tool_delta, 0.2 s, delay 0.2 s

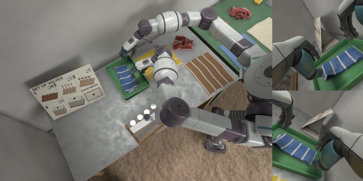R -129 1122 807, -17 98 -10, -87 -20 -44, 38, tips 21 29 153, 30 87 155, 6 87 155. L -62 1120 652, -32 94 -11, 88 34 32, 37, tips 21 -29 153, 30 -86 155, 6 -87 154. Base. Camera 1268, -6 91 42, 100 6 0

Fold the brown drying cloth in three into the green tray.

R500499499500500500499t500500500i500501500m500500500 L500501499500500500501t500500500i500500500m500500500 B455514435
